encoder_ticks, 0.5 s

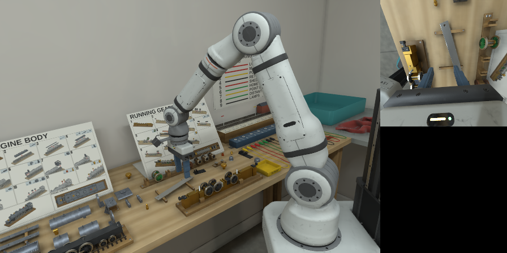R joints 29 17 119 0 45 -68, 441 -210 946, -1 0 -100, 63 -78 0, 50. Torso joints 466. Base. Camera 289 590 1403, 13 -94 -33, -99 -11 -9
2376,2238,3404,2046,2554,1278,50,466,0,0,2048

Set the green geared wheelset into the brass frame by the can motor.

2380,2413,3149,2047,2631,1270,50,466,0,0,2048
